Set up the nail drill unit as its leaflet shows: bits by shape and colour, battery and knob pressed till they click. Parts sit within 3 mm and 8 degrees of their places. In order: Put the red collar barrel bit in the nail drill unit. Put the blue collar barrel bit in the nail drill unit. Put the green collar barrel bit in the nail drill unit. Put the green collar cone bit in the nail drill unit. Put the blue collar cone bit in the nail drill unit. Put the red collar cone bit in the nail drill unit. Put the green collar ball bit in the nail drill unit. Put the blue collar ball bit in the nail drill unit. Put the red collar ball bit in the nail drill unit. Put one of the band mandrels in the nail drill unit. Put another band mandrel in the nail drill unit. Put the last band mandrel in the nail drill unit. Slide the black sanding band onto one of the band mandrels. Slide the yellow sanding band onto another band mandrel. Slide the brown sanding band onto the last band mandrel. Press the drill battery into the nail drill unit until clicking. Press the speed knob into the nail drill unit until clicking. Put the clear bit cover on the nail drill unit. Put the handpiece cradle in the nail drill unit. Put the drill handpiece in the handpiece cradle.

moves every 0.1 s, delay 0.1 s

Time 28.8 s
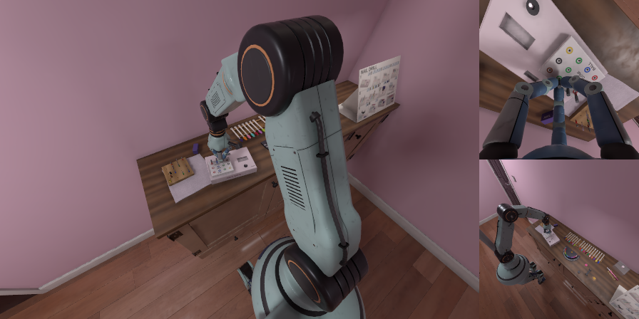C552 R479640363500600500417500444008t500488646i511506646m489505647e516523306 E469552

Rt500499500m499501500
R500498500t500499500m499501500
R500490500i500501500
R497480500
R485476499500496500500
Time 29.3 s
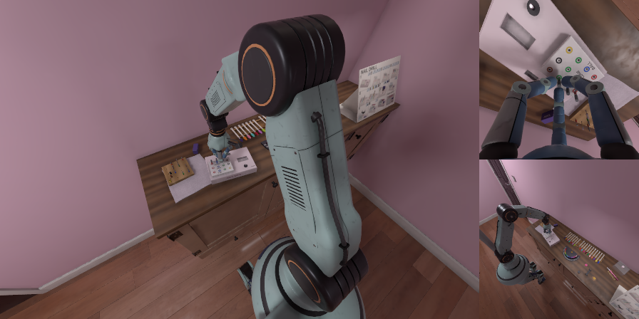C552 R479638363500600500417500444011t500486646i512507646m488506647e517522304 E469552

R470477499500492500500
R454488500500488500500
R445499500500485500500
R440504499500483500500
R440504499500483501500
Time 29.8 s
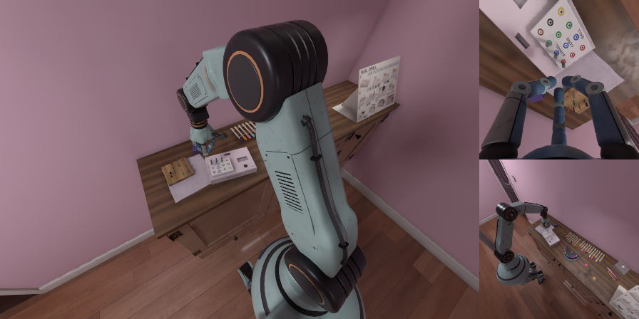C552 R461630363501600500428501431011t500486646i512507646m488507647e510525305 E469552

R440504499500483501500
R443506499500484501500
R456517499500487501500
R471527500500491501500
R486527500500495501500
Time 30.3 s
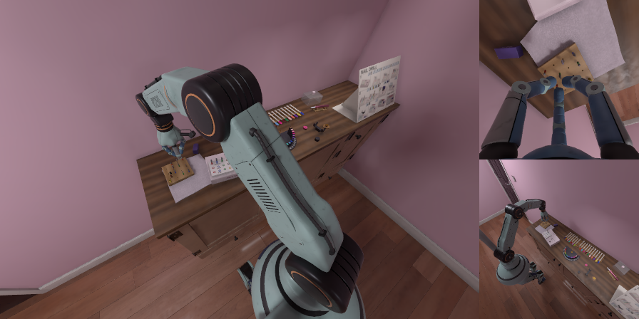C552 R430636361501600500453500412011t500486646i512507646m488507647e490542310 E469552

R496521500
R500511500500499501500
hold
hold
hold
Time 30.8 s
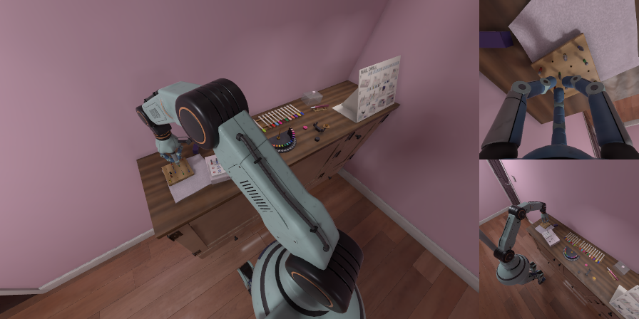C552 R427644362500600500456500410011t500486646i512507646m488507647e489545312 E469552

R500507500
R500514500
R500516500
R500514500
R501508500
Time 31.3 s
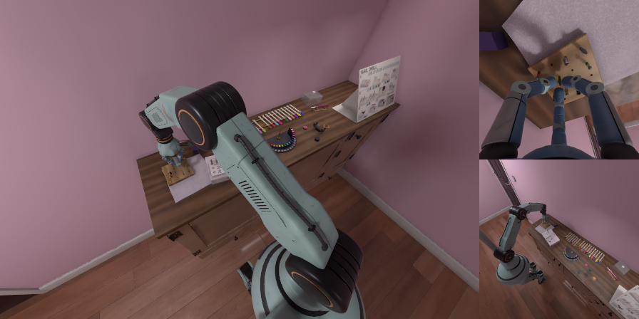C552 R427649361500600500456499410011t500486646i512507646m488507647e488547312 E469552

hold
R500500500
hold
Rt500504500i496497500m505498500
hold
Rt500504500i496497500m505497500
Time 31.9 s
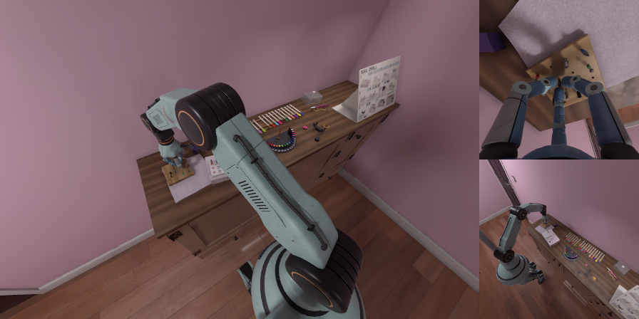C552 R427650361500600500456500410008t500488646i510506647m490506647e487548313 E469552

Rt500504501i495497500m505497500
Rt500501500i498499499m502499499
Rt500504498i494497497m506497496
Rt500507495i490495493m510494493
Rt500508495i489494493m512493492
